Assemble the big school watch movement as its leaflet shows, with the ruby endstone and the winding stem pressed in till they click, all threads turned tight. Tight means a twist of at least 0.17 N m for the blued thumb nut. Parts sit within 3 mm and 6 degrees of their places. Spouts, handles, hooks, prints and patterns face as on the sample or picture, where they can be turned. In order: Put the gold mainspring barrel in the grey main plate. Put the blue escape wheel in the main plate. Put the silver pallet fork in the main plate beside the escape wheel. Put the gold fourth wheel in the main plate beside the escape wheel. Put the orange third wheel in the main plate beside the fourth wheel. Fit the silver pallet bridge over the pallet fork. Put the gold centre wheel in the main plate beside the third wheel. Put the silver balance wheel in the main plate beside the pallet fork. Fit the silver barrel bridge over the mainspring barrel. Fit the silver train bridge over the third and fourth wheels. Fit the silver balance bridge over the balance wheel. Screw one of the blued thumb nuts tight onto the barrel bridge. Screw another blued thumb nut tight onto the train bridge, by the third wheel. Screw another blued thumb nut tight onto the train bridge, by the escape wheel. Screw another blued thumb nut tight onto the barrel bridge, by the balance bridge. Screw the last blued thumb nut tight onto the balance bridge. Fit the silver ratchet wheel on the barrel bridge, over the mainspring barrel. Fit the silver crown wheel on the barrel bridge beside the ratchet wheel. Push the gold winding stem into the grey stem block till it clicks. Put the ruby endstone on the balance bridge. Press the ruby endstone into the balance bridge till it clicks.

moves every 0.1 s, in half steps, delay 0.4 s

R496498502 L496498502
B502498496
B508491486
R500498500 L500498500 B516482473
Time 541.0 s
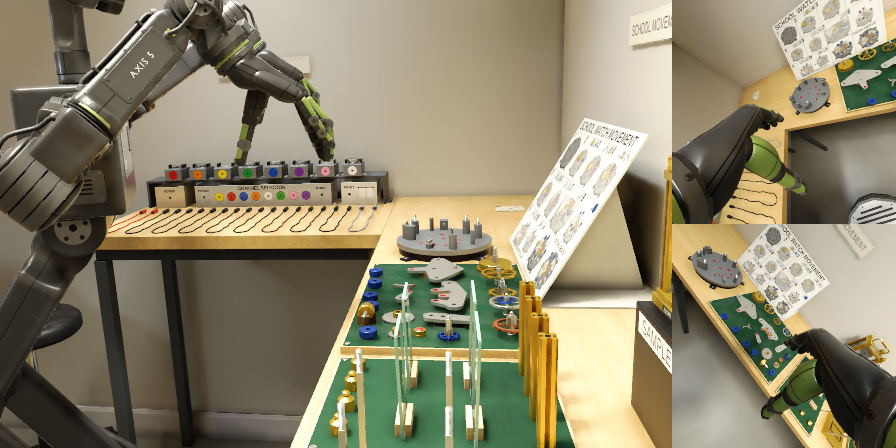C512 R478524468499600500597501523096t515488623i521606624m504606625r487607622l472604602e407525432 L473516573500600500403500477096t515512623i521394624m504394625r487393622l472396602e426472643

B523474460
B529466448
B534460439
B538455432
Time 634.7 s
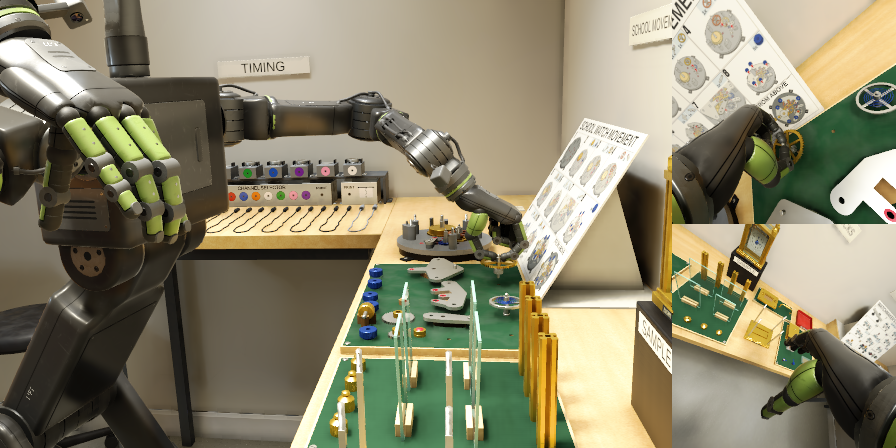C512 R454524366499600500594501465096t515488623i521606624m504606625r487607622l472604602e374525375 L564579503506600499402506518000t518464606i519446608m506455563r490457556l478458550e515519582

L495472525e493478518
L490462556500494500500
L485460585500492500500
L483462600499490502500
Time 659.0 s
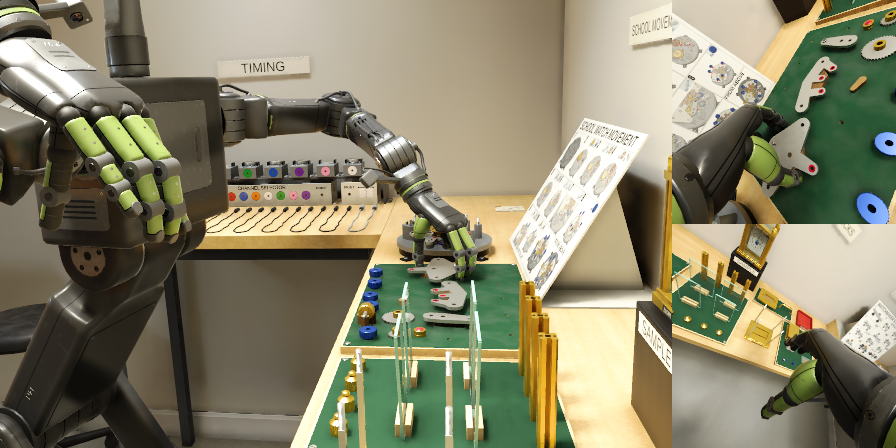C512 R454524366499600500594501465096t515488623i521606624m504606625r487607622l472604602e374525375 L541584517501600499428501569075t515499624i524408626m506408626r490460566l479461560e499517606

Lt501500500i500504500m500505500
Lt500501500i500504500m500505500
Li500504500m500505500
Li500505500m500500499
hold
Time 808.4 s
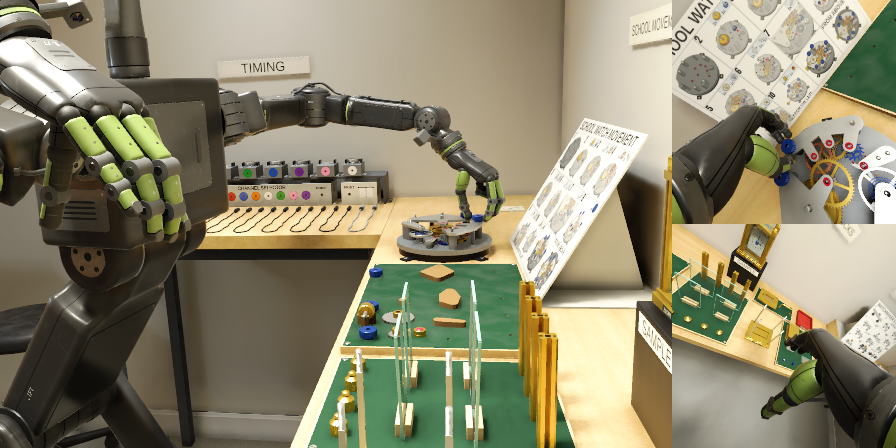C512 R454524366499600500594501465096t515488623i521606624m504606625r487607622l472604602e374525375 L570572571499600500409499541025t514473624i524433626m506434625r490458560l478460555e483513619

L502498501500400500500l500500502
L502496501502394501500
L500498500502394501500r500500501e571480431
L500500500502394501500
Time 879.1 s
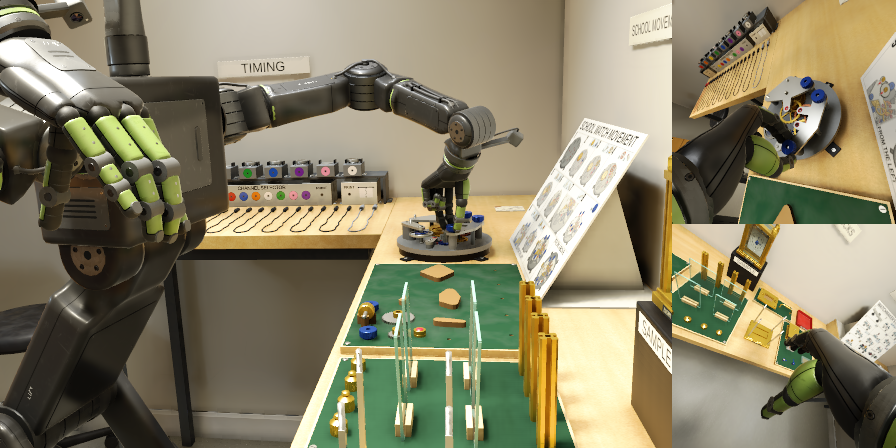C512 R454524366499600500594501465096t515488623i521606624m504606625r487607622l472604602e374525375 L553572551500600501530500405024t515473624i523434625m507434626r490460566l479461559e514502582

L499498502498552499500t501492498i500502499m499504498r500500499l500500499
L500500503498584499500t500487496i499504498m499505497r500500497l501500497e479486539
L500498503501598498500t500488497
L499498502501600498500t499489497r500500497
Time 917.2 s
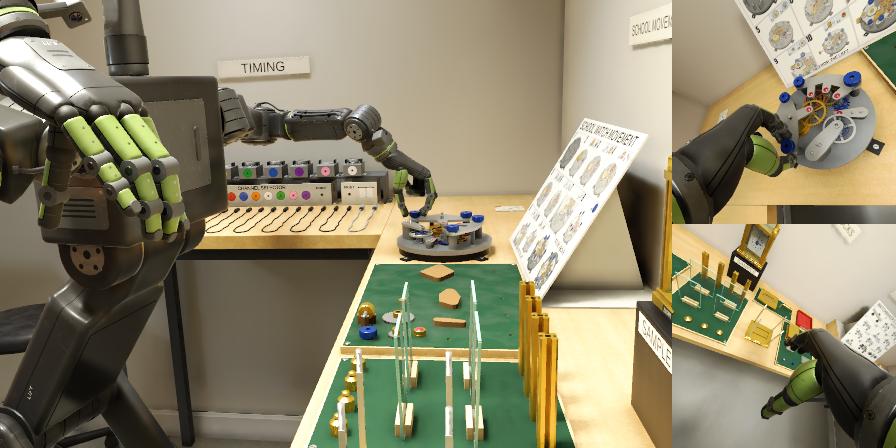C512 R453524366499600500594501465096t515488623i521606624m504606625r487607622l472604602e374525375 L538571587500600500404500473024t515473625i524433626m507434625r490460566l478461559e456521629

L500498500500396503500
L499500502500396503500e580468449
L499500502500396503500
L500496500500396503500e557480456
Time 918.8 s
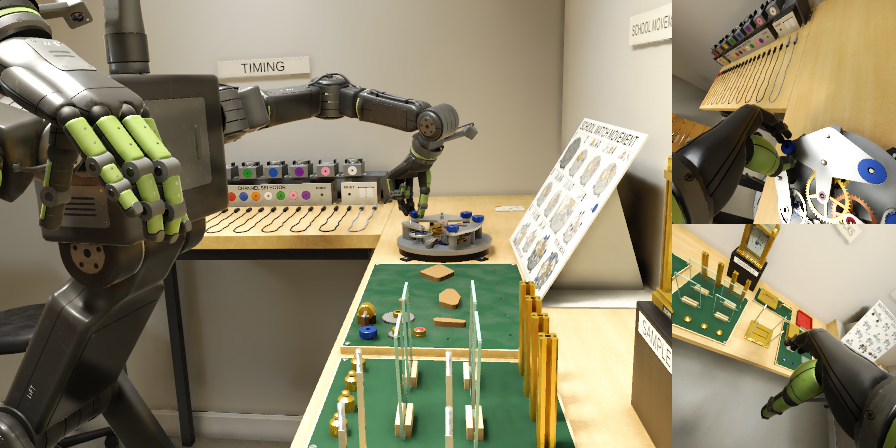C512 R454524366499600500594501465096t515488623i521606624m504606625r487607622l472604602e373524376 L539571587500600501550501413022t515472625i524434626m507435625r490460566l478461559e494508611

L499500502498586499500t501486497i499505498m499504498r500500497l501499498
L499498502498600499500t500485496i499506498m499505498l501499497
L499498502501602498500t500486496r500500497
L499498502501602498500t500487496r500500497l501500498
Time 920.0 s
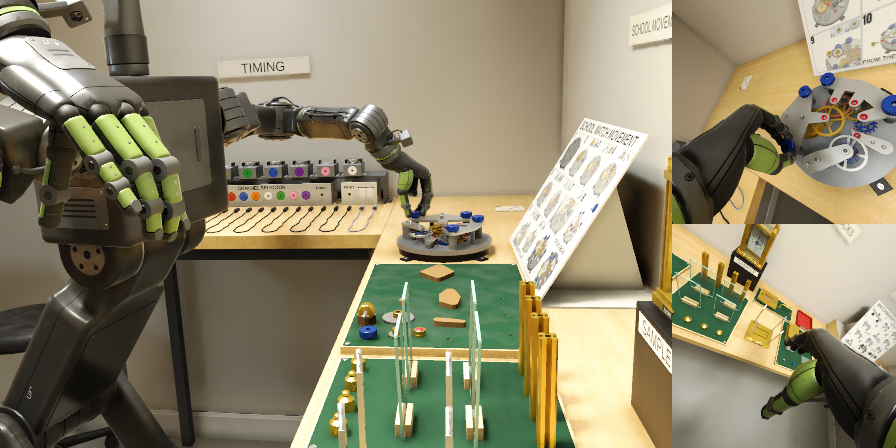C512 R453524366499600500594501465096t515488623i521606624m504606625r487607622l472604602e374524375 L539571587500600501406500465016t516469625i524437626m506438625r490460559l479460554e457522629

L502498501498584499500
L502498501500580500500
L501498498501578498500r499499499l500499499
L501498498500580497500
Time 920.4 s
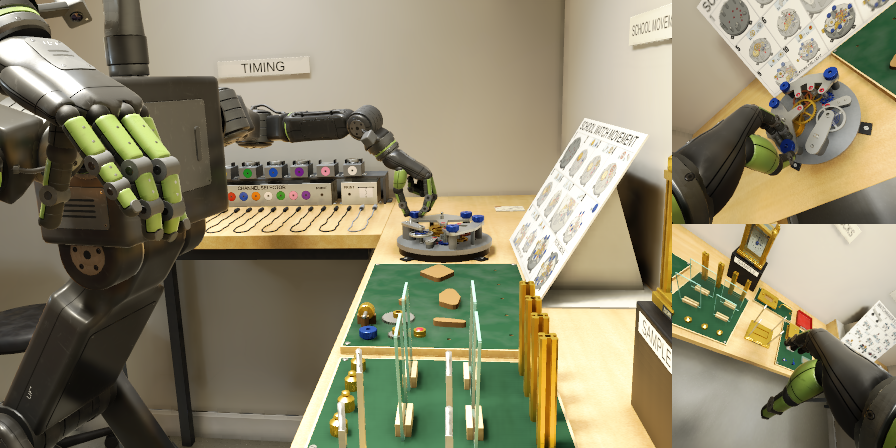C512 R453524366499600500594501465096t515488623i521606624m504606625r487607622l472604602e374525375 L538571587499600501403499524016t515468624i524437626m506437625r490459557l479460552e449524629

L500498500498582499500
L501498498500584500500
L501498498500586500500
L501498498500592500500
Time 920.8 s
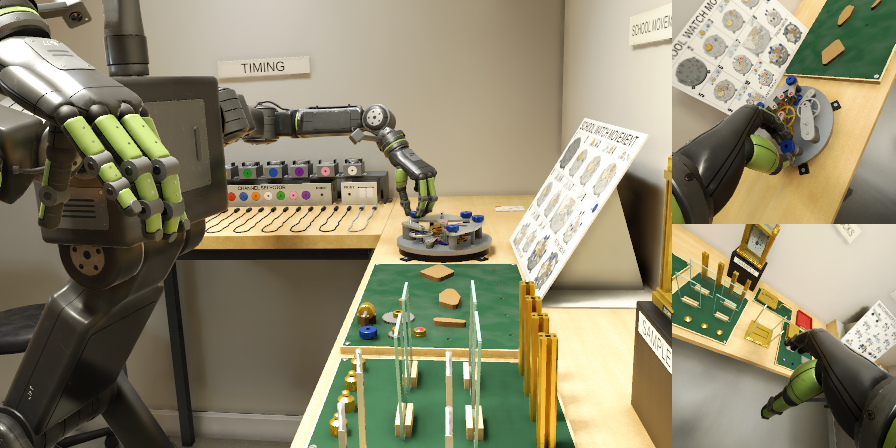C512 R453524366499600500594501465096t515488623i521606624m504606625r487607622l472604602e374525375 L538571587499600501433499574016t515469625i524438625m506437625r490458556l478459551e452522629

L500498500501596498500
L500498500501600498500
L498498499500598500500
L498498499502568501500e555480464
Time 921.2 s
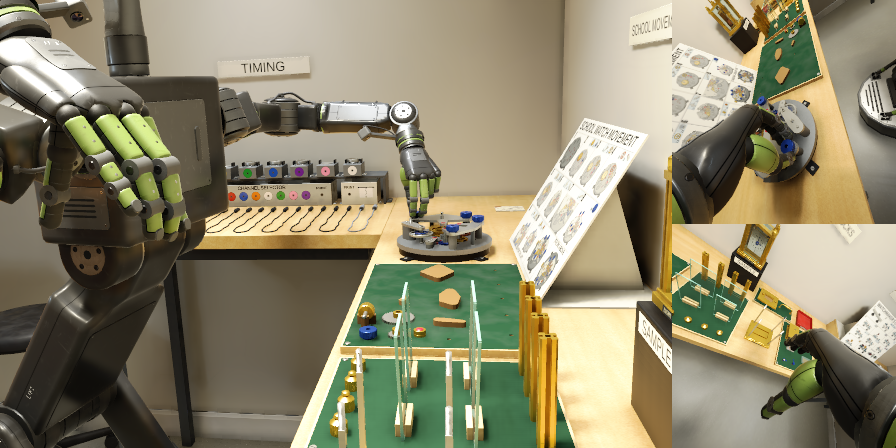C512 R454524366499600500594501465096t515488623i521606624m504606625r487607622l472604602e374525375 L538571588499600501490499600016t515469625i524438625m506437625r490458556l478459551e465518627

L498498499502530501500
hold
hold
L498498499501490498500t499490497i499505498r500499500
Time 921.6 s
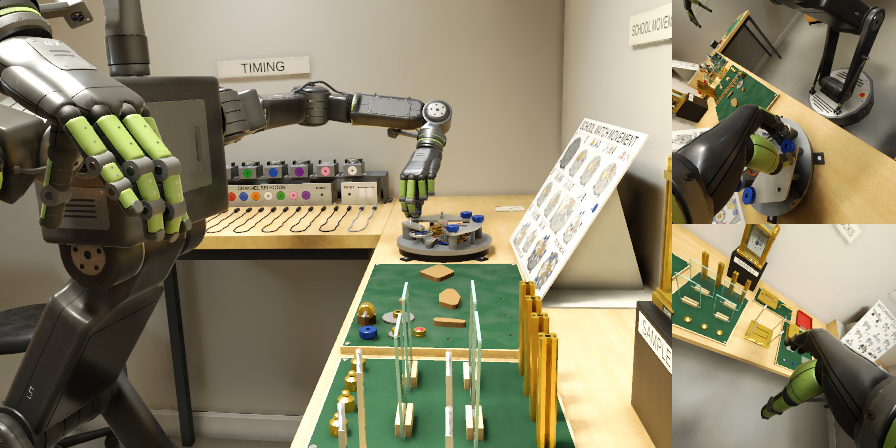C512 R454524366499600500594501465096t515488623i521606624m504606625r487607622l472604602e374525375 L539571588499600501560500580016t515469625i524438625m506438625r490458556l478459551e485511617

L498498499501474498500t500496499i500502499m500502499
L498498499500444500500t500501500i500499500m500499500r500501500
L500498500500416500500t501503500i500497500m500497500r500501500
L499498502500404500500t500504500i500495500m500495500
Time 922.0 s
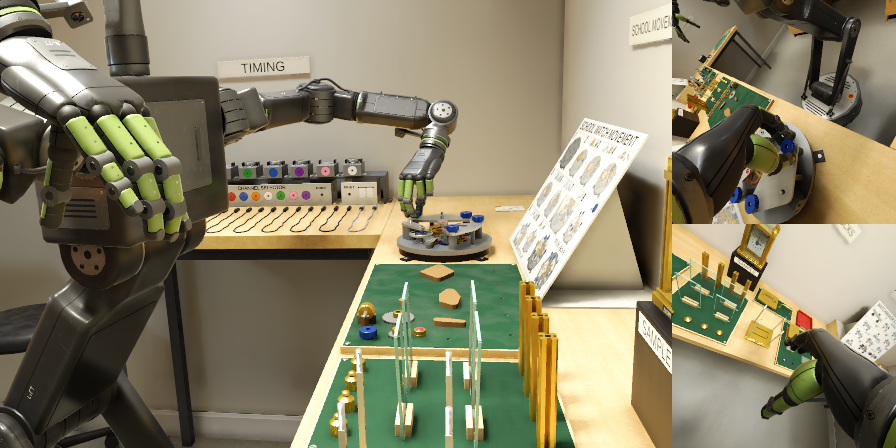C512 R454524366499600500594501465096t515488623i521606624m504606625r487607622l472604602e374525375 L539571588499600501560500580016t515469625i524438625m506438625r490458556l478459551e486510617

L497498500500406500500m500497500
L497498500500410500500t500502500i500499500r500500502l500501501e420536525
L498498499500414500500r500500504l500501503
L500498497497418500500t500499499r500501503
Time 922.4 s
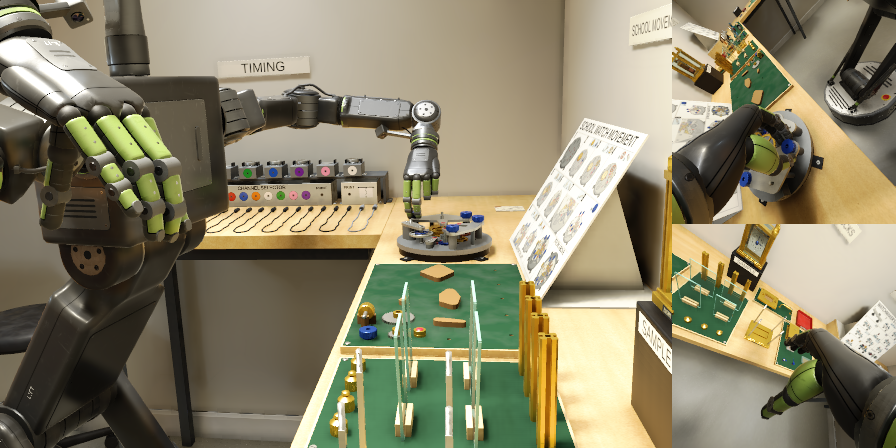C512 R454524366499600500594501465096t515488623i521606624m504606625r487607622l472604602e374525375 L539571587499600502519499598021t515472625i524435625m506436625r490458556l478459551e477513622

L500498500497420500500r500501506l501501505
L499498502500422500500e451512507
L498498499500422500500r500501504
L501498498500420500500r500500502l500500502e475504503
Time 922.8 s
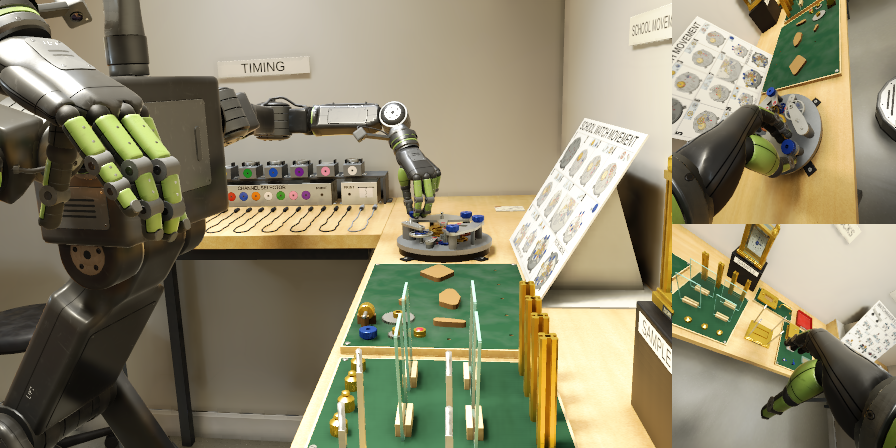C512 R453524366499600500594501465096t515488623i521606624m504606625r487607622l472604602e374525375 L539571587499600502453498588026t515474625i524434625m506433625r490458559l478460553e460520628

L500500500500420500500r500500502
L500500500500418500500l500500502e507506498
L500500500499414502500
L503498500500408500500
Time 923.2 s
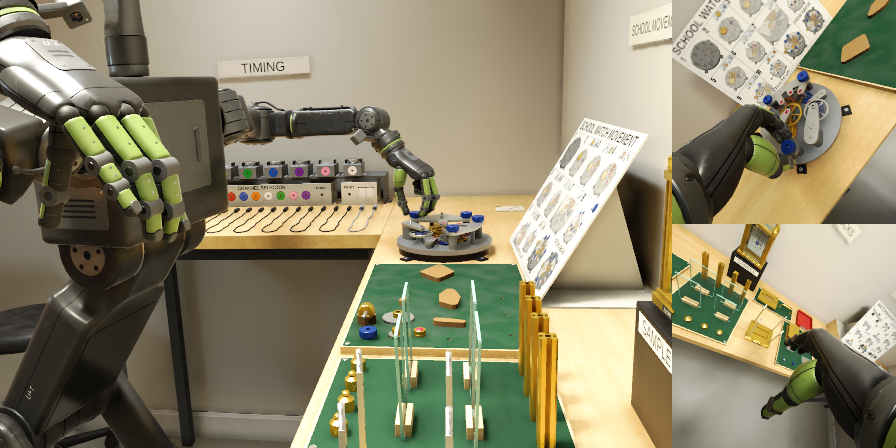C512 R453524366499600500594501465096t515488623i521606624m504606625r487607622l472604602e374525375 L538571587500600501412499548024t515473624i524434625m506433625r490460564l478461557e449522630

L503500500500402500500
L503500500500398500500
L502500501499396502500
L502500501500396503500
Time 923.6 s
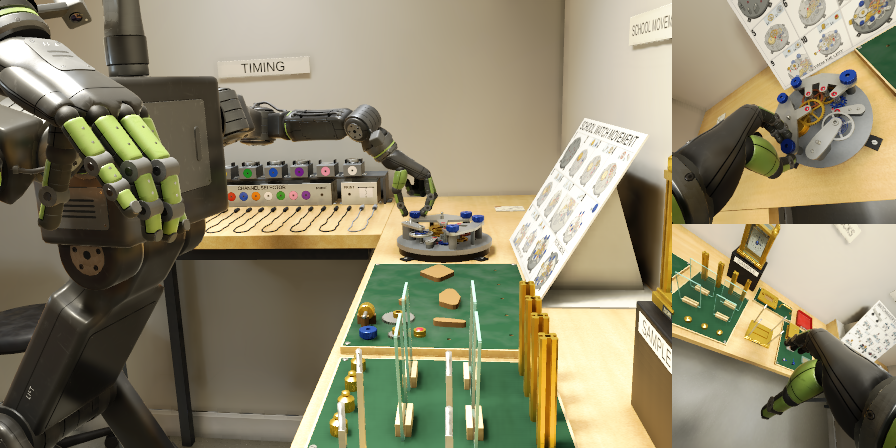C512 R453524366499600500594501465096t515488623i521606624m504606625r487607622l472604602e374525375 L538571587500600501402500478024t515473624i524434625m506433625r490460566l478461559e453521629

L502500501500396503500
L500498500500396503500e590468449
L498498499500396503500e577464449
L499498502500396503500
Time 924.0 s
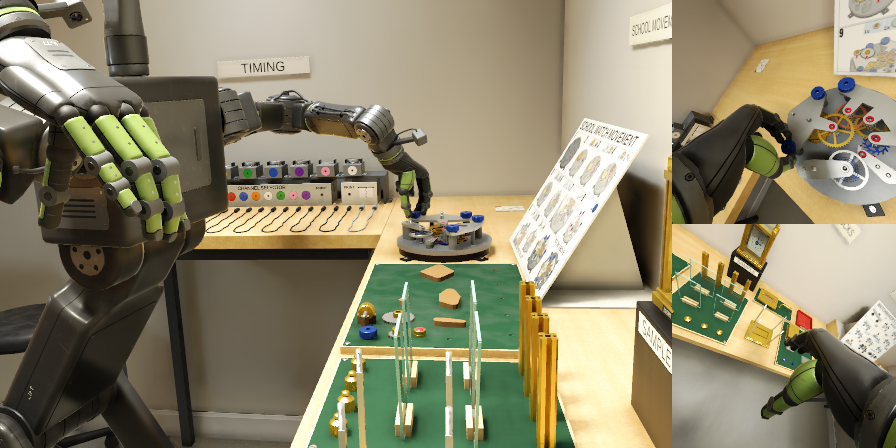C512 R454524366499600500594501465096t515488623i521606624m504606625r487607622l472604602e374525375 L539571587501600500445501416024t515473624i524434625m506433625r490460566l478461559e473515624

L500498503500398503500
L500498500500428503500
L498498499500468500500
hold
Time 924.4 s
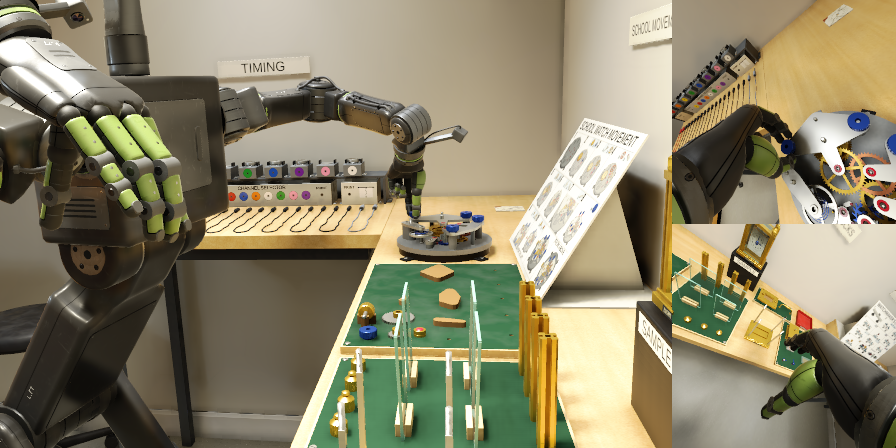C512 R454525366499600500594501465096t515488623i521606624m504606625r487607622l472604602e374525375 L539571587501600501519500402024t515473624i524434625m506433625r490460566l478461559e490508614

hold
L497500503500502500500t500499500i499502500m501503500
L499500502500504500500t500496500i499505500m501505500
L499498502500508500500m500505500
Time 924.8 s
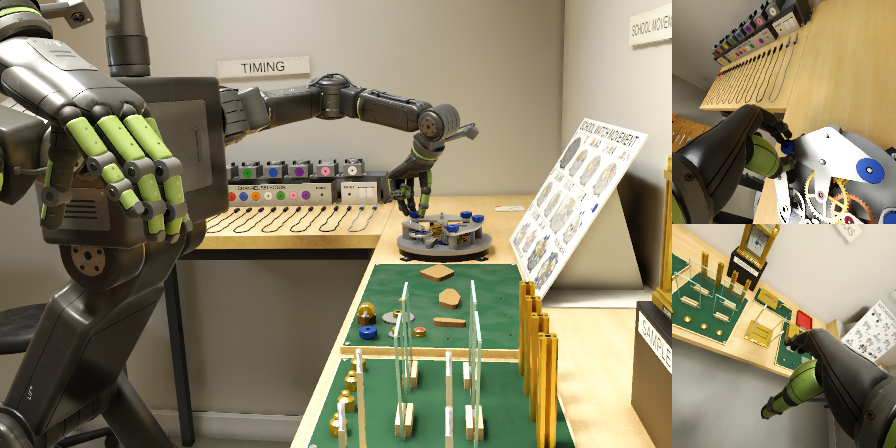C512 R454524366499600500594501465096t515488623i521606624m504606625r487607622l472604602e374525375 L539571587500600501550501413024t515473624i524434625m506433625r490460566l478461559e494508611

L499498502500520500500t500496500i500505500m500506500
L499498502500552500500t500499500i500501500m500501500
L499498502498586499500t501494498i500502499m500502498r500500499l501500499
L500500500498600499500t501489497i499503498m500504497r500500497l501500497
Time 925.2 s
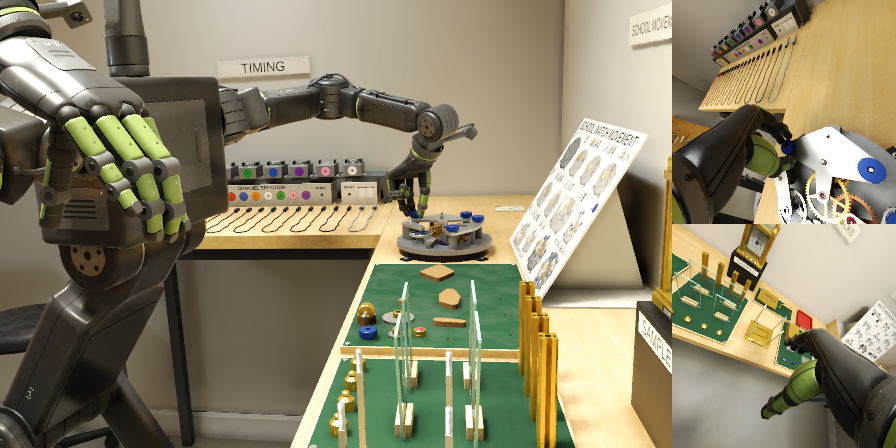C512 R454524366499600500594501465096t515488623i521606624m504606625r487607622l472604602e374525375 L539571587500600501547501412019t515471624i523437625m507437626r490460566l478461559e494508611

L500500500501602498500t500490497
L499498502501604498500t500490498i499505499r500500497
L499498502500604500500r500500497l501499498
L500498500500604500500l501499498e397544538
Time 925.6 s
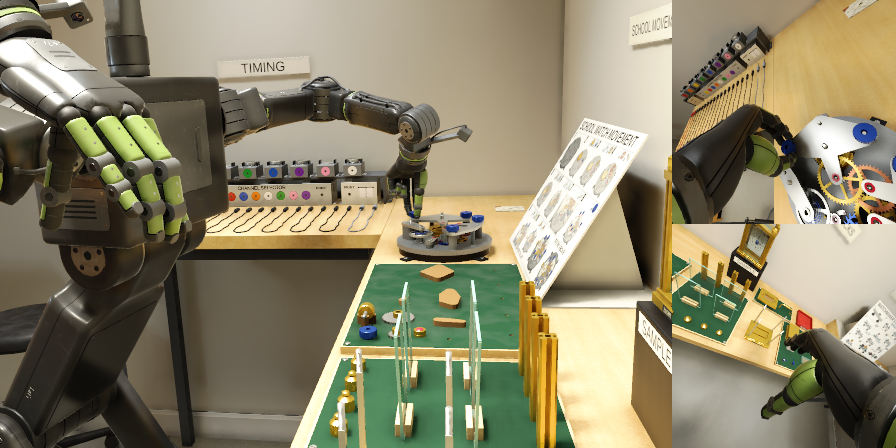C512 R454524366499600500594501465096t515488623i521606624m504606625r487607622l472604602e374525375 L539571587500600500504500400018t516471624i524438625m506438625r490460565l479461559e489509615

L500498500500602500500r500500497l500500498
L498500499498598499500l500500498
L497498500500598497500t499491497r500499497l500500498
L500498500500594500500
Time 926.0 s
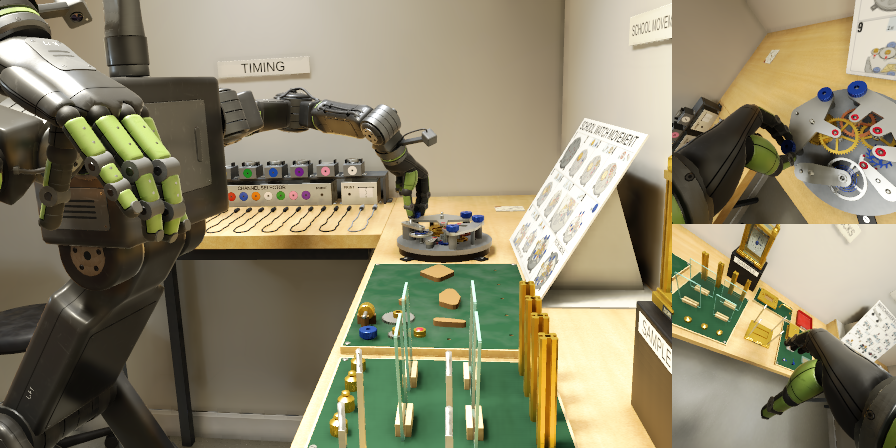C512 R454524366499600500594501465096t515488623i521606624m504606625r487607622l472604602e374525375 L539571587500600501433500426017t516470624i523438625m507438625r490460561l479460555e472515624

L500500500500590500500m500506498r500499498l500499498e468488505
L500498500498584499500
L499498502498580499500
L502498501500578500500r500499499l500499499
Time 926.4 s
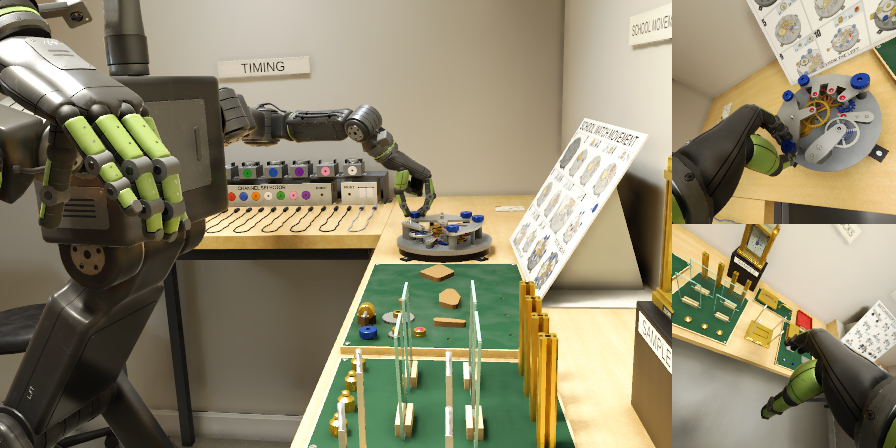C512 R453524366499600500594501465096t515488623i521606624m504606625r487607622l472604602e374525376 L539571587499600501400499499017t515469624i523437626m507438625r490459558l479460553e450523629

L500498500500578500500
L500498500500578500500
L500498500500580500500
L500498500500584500500
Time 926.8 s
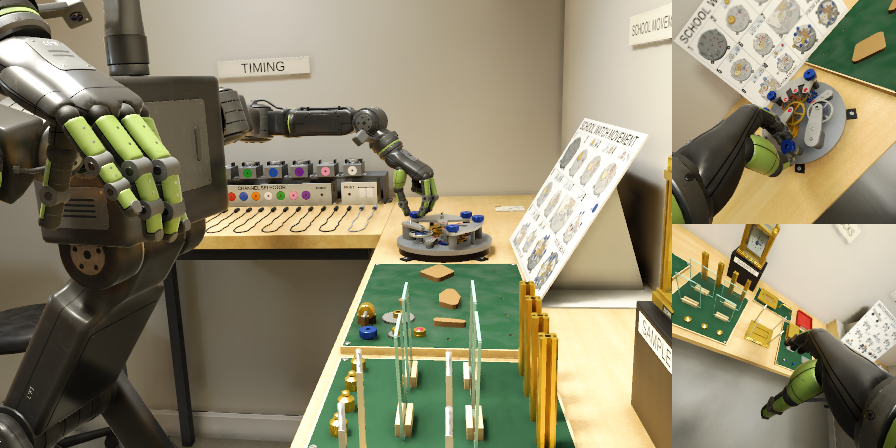C512 R453524366499600500594501465096t515488623i521606624m504606625r487607622l472604602e374525376 L539571587499600501418499557017t515470624i524437626m507438625r490459557l478459551e450521630

L500498500500588500500
L500498500500592500500
L500498500501596498500
L499498502501598498500
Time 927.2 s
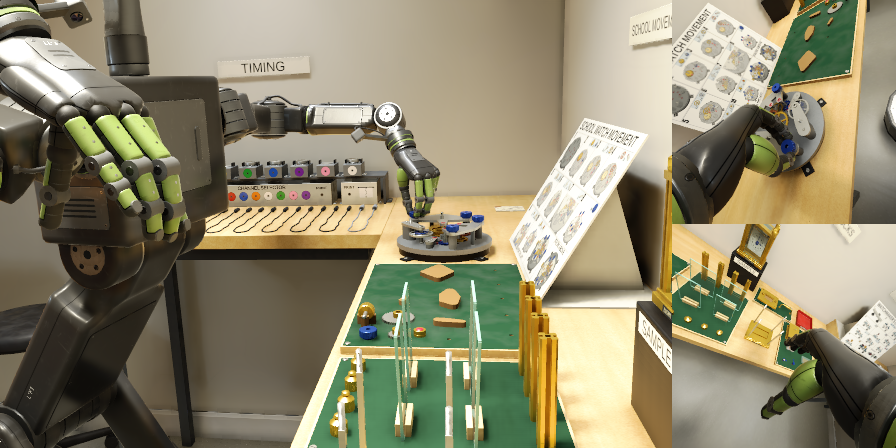C512 R454524366499600500594501465096t515488623i521606624m504606625r487607622l472604602e374525375 L538571587499600501464499593017t515470624i524437626m507438625r490458556l478458551e461518628

L497498500500598500500
L500498500500572500500
hold
L499498502501506498500
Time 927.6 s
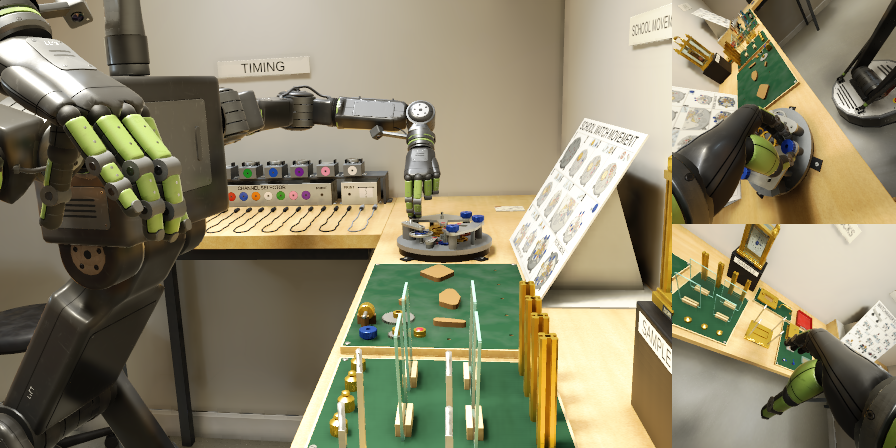C512 R454524366499600500594501465096t515488623i521606624m504606625r487607622l472604602e374525375 L539571587499600501526499597017t515470624i524437626m507438625r490458556l478458551e474514624

hold
Lt499492498m499504498r499499500
L499498502500492500500t500496499i500502499m500502499
L499498502500482500500t500501500i500499500m500499500r500501500
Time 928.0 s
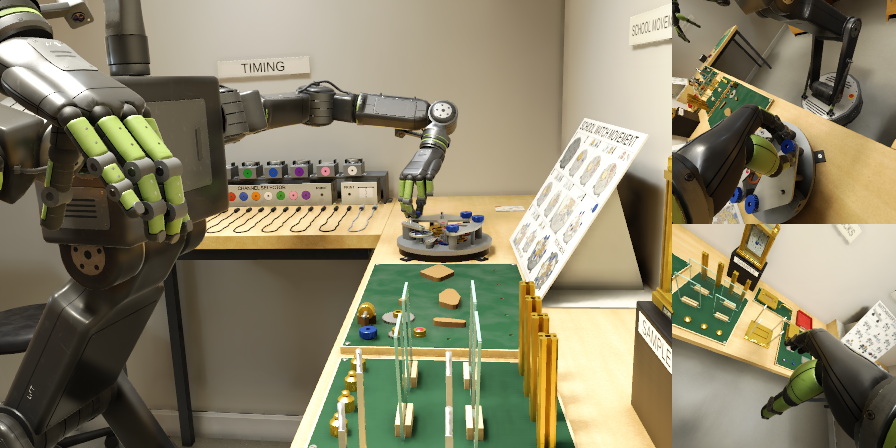C512 R454524366499600500594501465096t515488623i521606624m504606625r487607622l472604602e374525375 L539571587499600501562500578017t515470624i523438626m507438625r490458556l478458551e486512617

L500498500500454500500t500503500i500497500m501498500r501501500
L497498500500422500500m500498500
L497498500500406500500
L497498500500404500500t501500500e414524536
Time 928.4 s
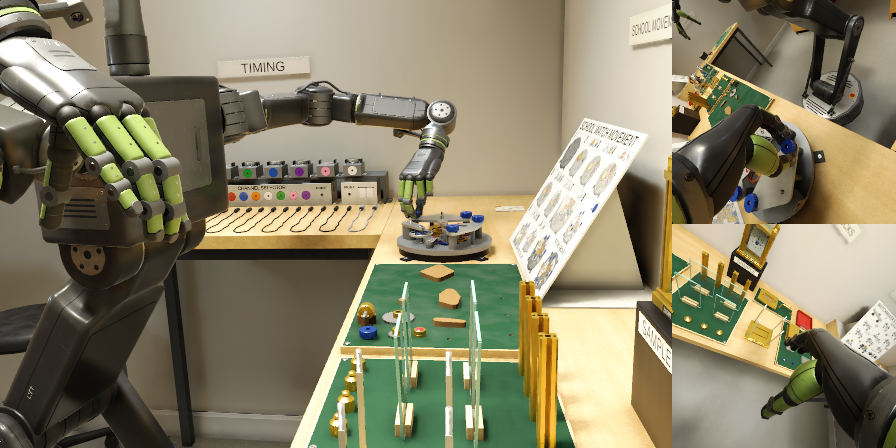C512 R454524366499600500594501465096t515488623i521606624m504606625r487607622l472604602e374525376 L539571587499600501559500580018t515470624i524437625m507437625r490457556l478458551e485512617

L497498500500408500500i500499500m500499500r500500502l500501501
L498496499498412499500r499501504l500501503e421528521
L498496499498416499500m500499500r499501503
L500498497497420500500
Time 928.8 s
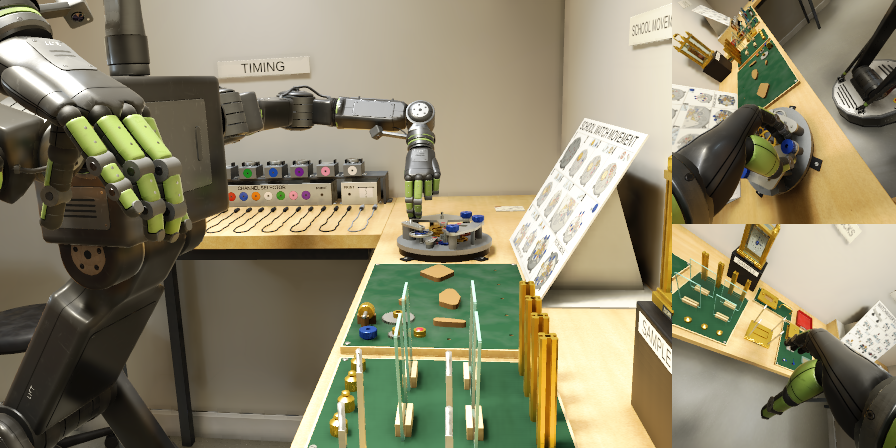C512 R454524366499600500594501465096t515488623i521606624m504606625r487607622l472604602e374525375 L538572587499600502497498600023t515473624i524435626m507435625r491458556l478458551e469515625

L500502500499424502500r500500502l501502503
L500500500500424500500l501501503e463506504
L498498499500422500500r500500502
L501498498500422500500r500500502l500500502
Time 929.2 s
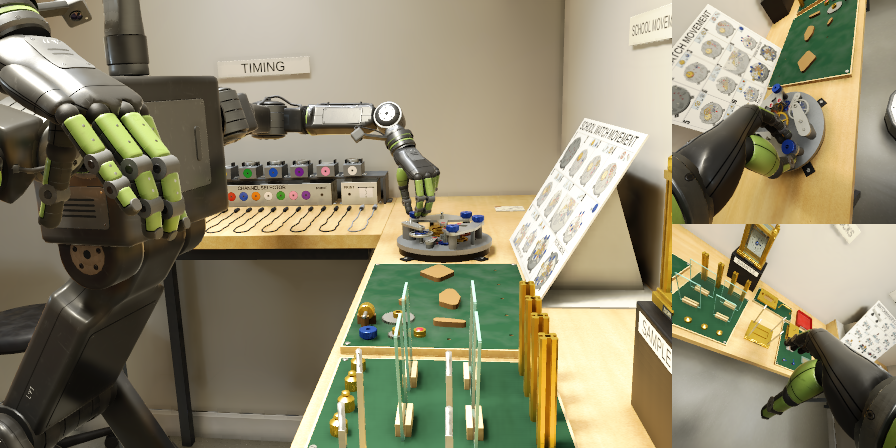C512 R453524366499600500594501465096t515488623i521606624m504606625r487607622l472604602e374525375 L538571587499600501438499579023t515472624i524434626m507434625r490459560l478459553e454520629

L501500498499420502500r500500502e503500500
L501498498499416502500r500500502l500500502
L502498501500410500500r500500502e538500495
L502498501500404500500r500500502l500500502
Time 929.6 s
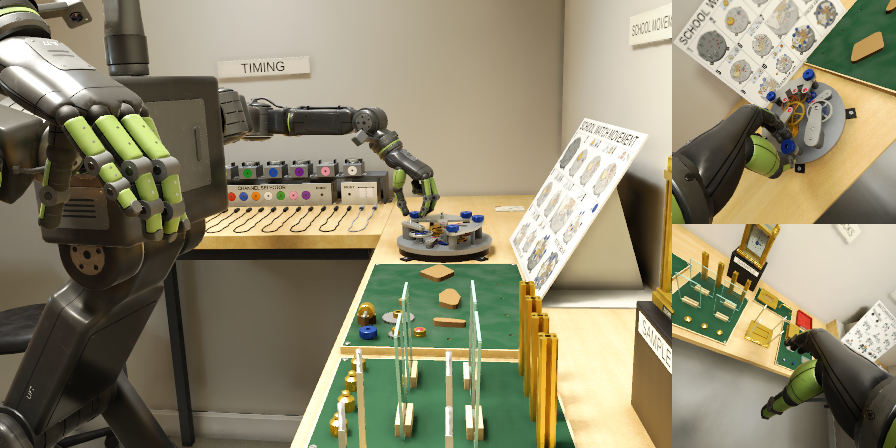C512 R453524366499600500594501465096t515488623i521606624m504606625r487607622l472604602e374525375 L538571587500600501408499539024t515472624i524434626m507434626r490459562l479460556e449520630

L503500500500400500500r500500502
L502500501502396501500
L502500501502396501500l501500500
L502500501500396503500
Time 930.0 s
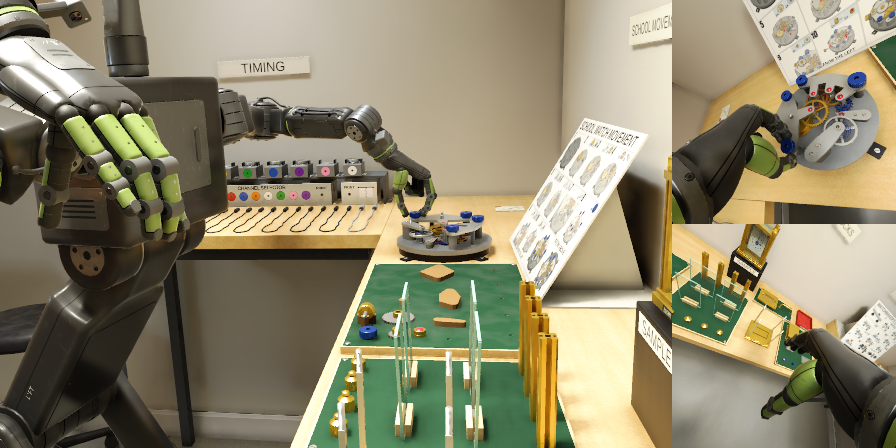C512 R453524366499600500594501465096t515488623i521606624m504606625r487607622l472604602e374525375 L538571587500600500405500467024t515472624i524434626m507433626r490459565l478460559e456519629

L500500500500396503500e592476451
L499500502500396503500
Re500498500 L499498502500396503500e569476453
L499500502500396503500
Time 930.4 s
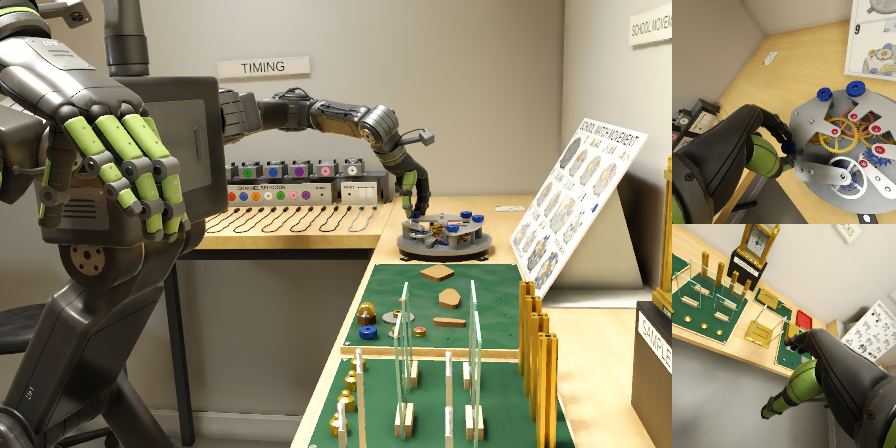C512 R454524366499600500594501465096t515488623i521606624m504606625r487607622l472604602e374525375 L539571587502600500447501416024t515472624i524434626m507433626r490459566l479460559e471515625

L500496500502412501500
L499498502499452502500
L499498502
hold
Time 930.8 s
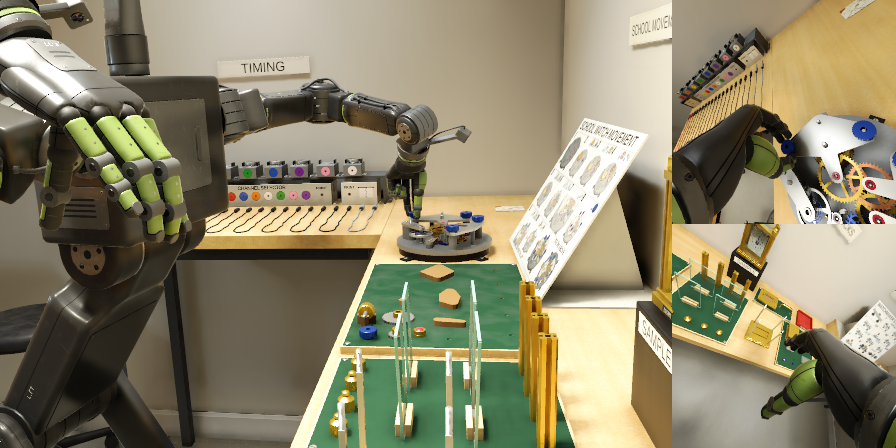C512 R454524366499600500594501465096t515488623i521606624m504606625r487607622l472604602e374524376 L539571587501600501530501405024t515472624i524434626m507433626r490459566l479460559e491509613

hold
Lt500497501i500505500m500506500
L499500502500502500500
L499500502500508500500t500496500i500506500m500506500
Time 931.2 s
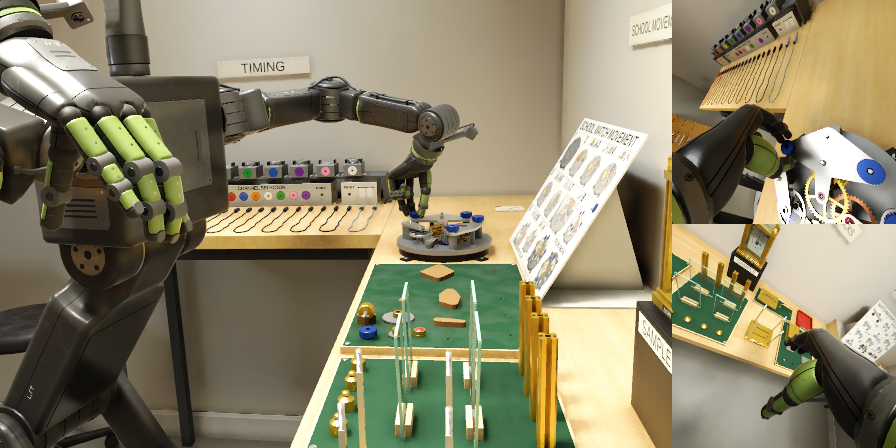C512 R454524366499600500594501465096t515488623i521606624m504606625r487607622l472604602e374524376 L539571587500600501550500413024t515472624i524434626m507433626r490459566l479460559e494509611

L499498502500520500500t500498499i500501499m499502499
L500498500500552500500t500493498i500502499m499503498r500500499
L500500500500586500500t500489497i499504499m499504498r500500497l500500497e462498528
L497498500500602497500t500489497i499505499m500505498
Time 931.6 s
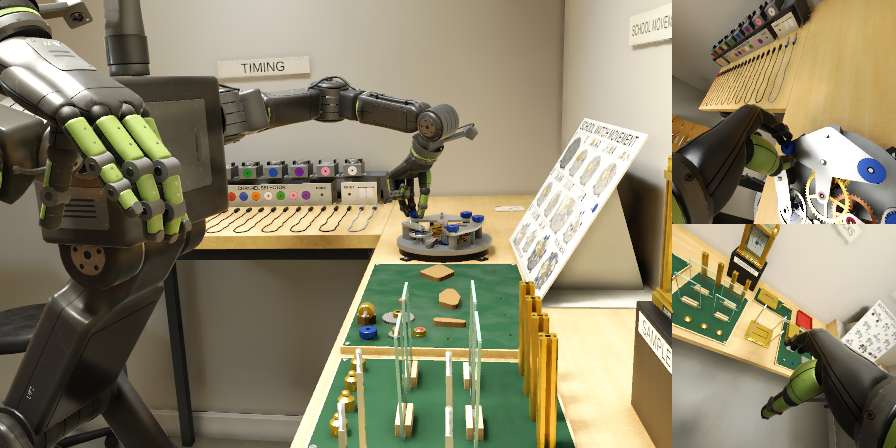C512 R454524366499600500594501465096t515488623i521606624m504606625r487607622l472604602e374524376 L539571587500600501548501412019t515472625i524437626m507437626r490459566l479460559e494509611

L497498500500602497500r500500497
L497500500500602500500i499505498r500500497l501499498
L499498502500604500500l501499498
L499498502500604500500r500500497l501499498
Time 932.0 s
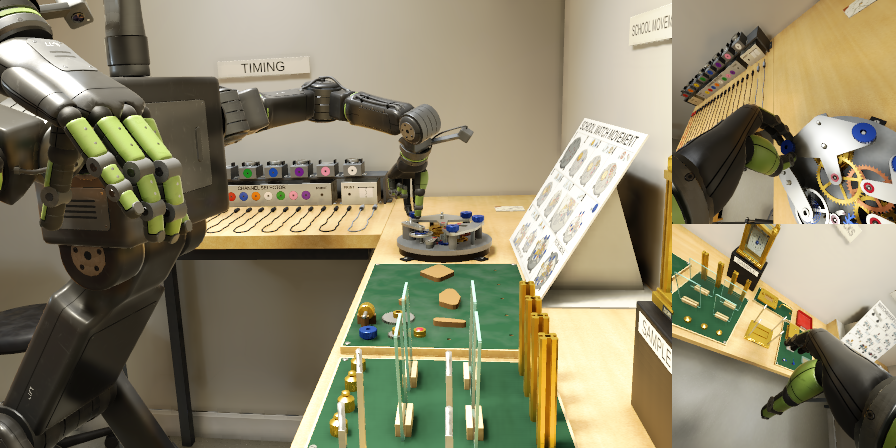C512 R454525366499600500594501465096t515488623i521606624m504606625r487607622l472604602e374525375 L539571587500600501503501400017t516470624i524438626m506438625r490459564l479460558e489509614

L497498500501602498500t499490498l500500498
L498498499500600497500r500499497l500500498
L500498500498598499500e420526513
L499500502499594502500r500499498l500499498
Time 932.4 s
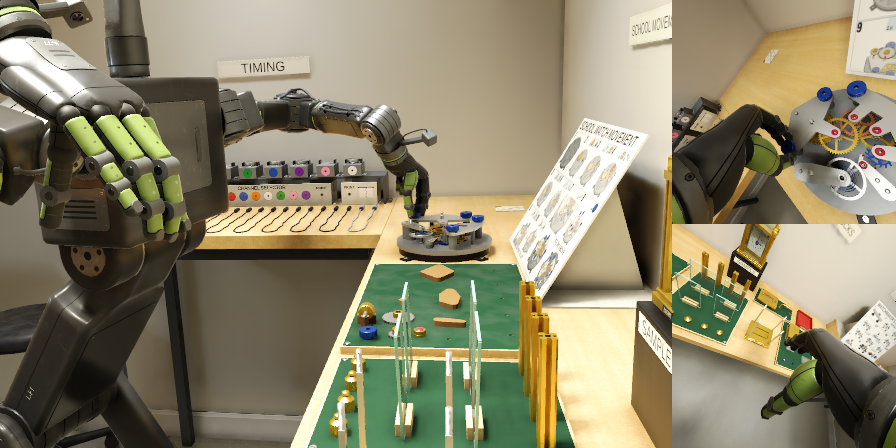C512 R454524366499600500594501465096t515488623i521606624m504606625r487607622l472604602e374525375 L539571587500600500426500433016t516470624i524438625m506438625r490459560l479459555e467517626

L499500502497590500500e466492504
L499498502498584499500t499491497r499499498e481474505
L502498501498580499500
L502498501497578500500
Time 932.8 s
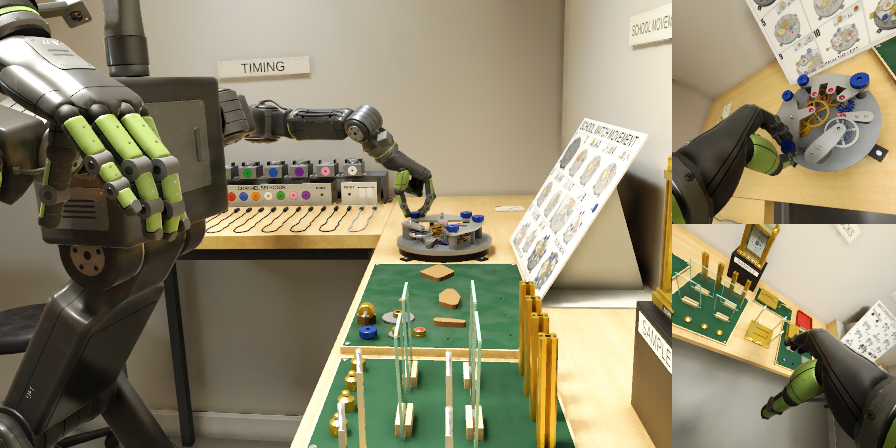C512 R453524366499600500594501465096t515488623i521606624m504606625r487607622l472604602e374524375 L539571587499600501400500491016t516469625i524438625m506438626r490459558l479459553e453521629

L502498501497576500500
L500498500500578500500
L500498500500580500500
L500498500500582500500
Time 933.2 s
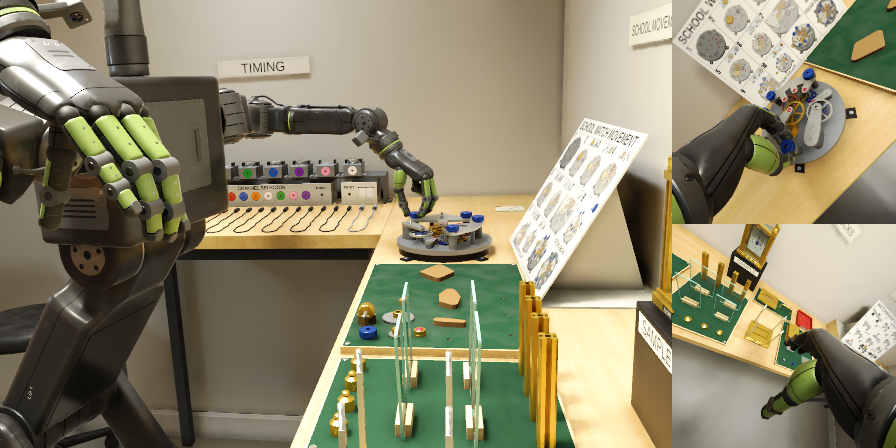C512 R453524366499600500594501465096t515488623i521606624m504606625r487607622l472604602e374524376 L538571587499600502414499552016t516469624i524438625m506438626r490458556l478458551e449519630

L500498500500586500500
L500498500500592500500
L500498500500596500500
L500498500501598498500
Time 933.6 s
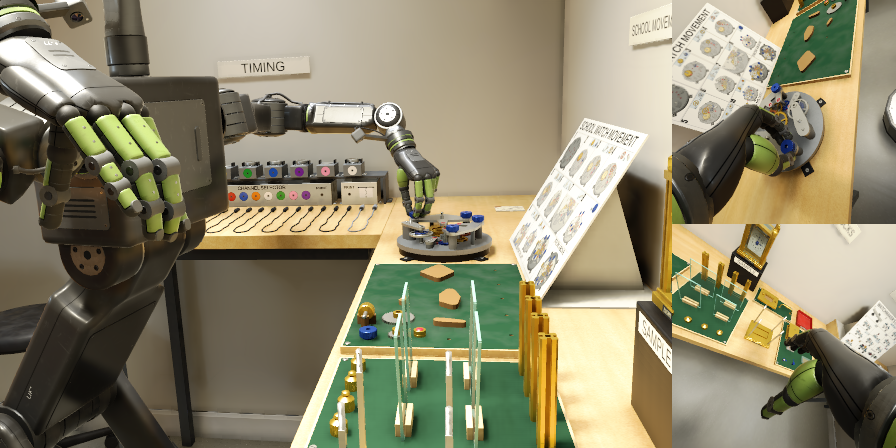C512 R454524366499600500594501465096t515488623i521606624m504606625r487607622l472604602e374524375 L538572587499600501457499590016t516469624i524438625m506438626r490458556l478458551e458518629

L500498500500598497500
L498498499500572500500e556486466
L498498499502532501500t498491498m500506498r500499500
hold
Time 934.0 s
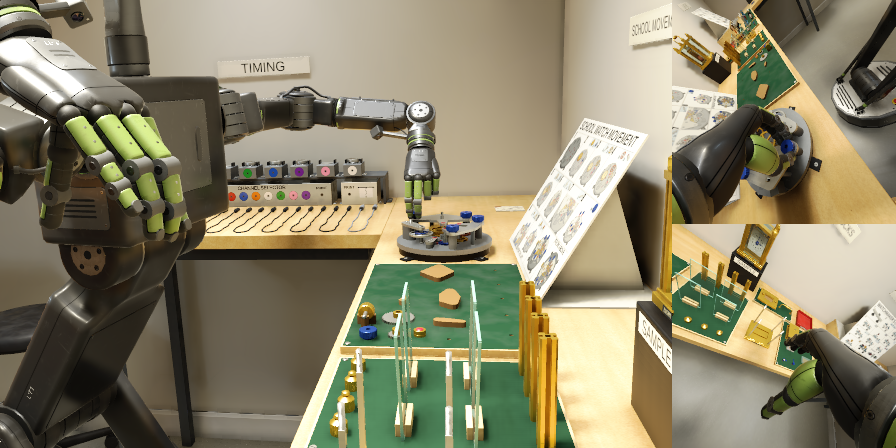C512 R454524366499600500594501465096t515488623i521606624m504606625r487607622l472604602e374524376 L538572587499600501534499594016t516469624i524438625m506438626r490458556l478458551e479513621

hold
hold
hold
hold
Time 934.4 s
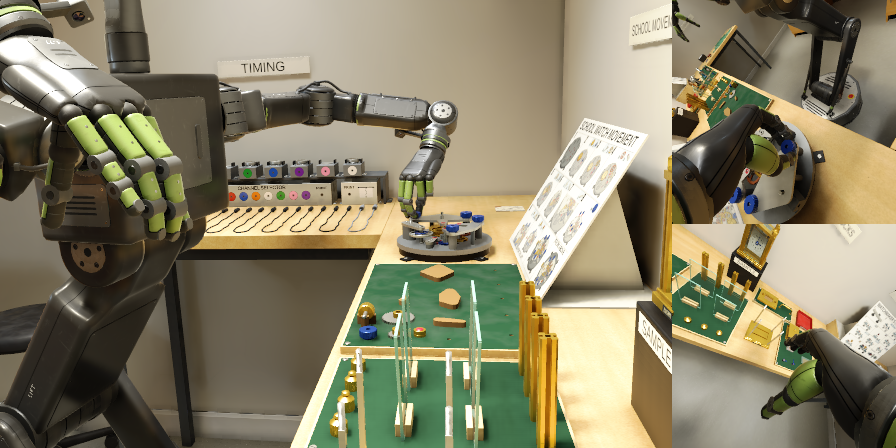C512 R454524366499600500594501465096t515488623i521606624m504606625r487607622l472604602e373524376 L538572587499600501562500578017t515470624i524438625m506438625r490457556l478458551e486512617

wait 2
L498498499500492500500t499493498i500503499m500503498
L500498497500476500500t500498500i500501500m500501500
L498498499498444499500t500502500i500498500m500498500
L498498499498416499500t500503500i500496500m500496500
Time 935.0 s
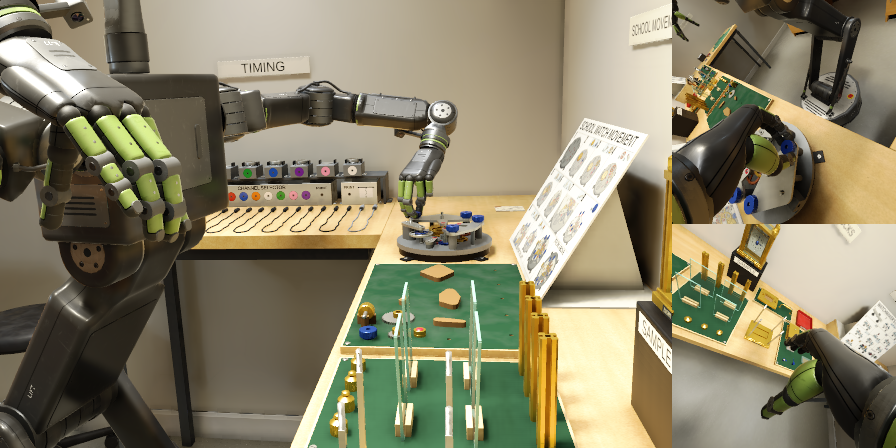C512 R454524366499600500594501465096t515488623i521606624m504606625r487607622l472604602e373524376 L538572587499600501562500578017t515470625i524438625m506438625r490457556l478458551e486512617

L499498502500404500500e419520540
L499498502500404500500t501501500m500498500
Re500502500 L498496499500410500500m500499500r500501502l500501501e419526527
L498496499500414500500r500502504l500502504
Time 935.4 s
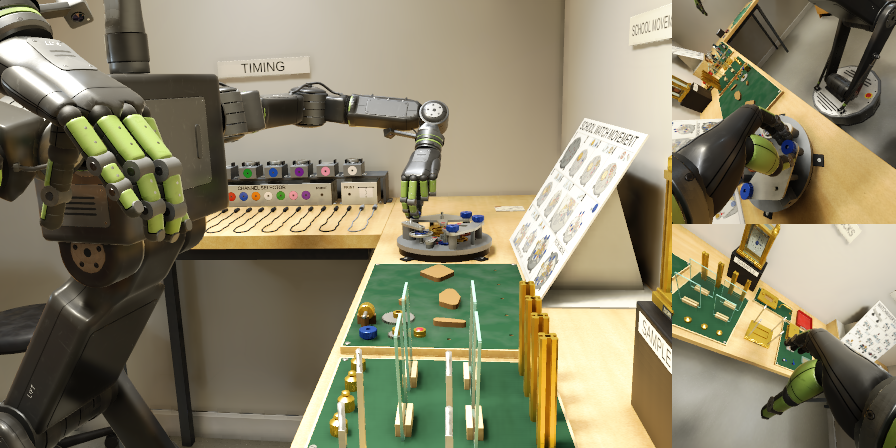C512 R454524366499600500594501465096t515488623i521606624m504606625r487607622l472604602e373524376 L538572587499600501536499593020t514472625i524437625m506437626r490457556l478458551e481512620

L500498497498418499500t500499500r500501503l500501503
L497500500499420502500i500499500r500501506l501502503
L500498500498422499500l501501504
L500498500500424500500r500501505e462498505
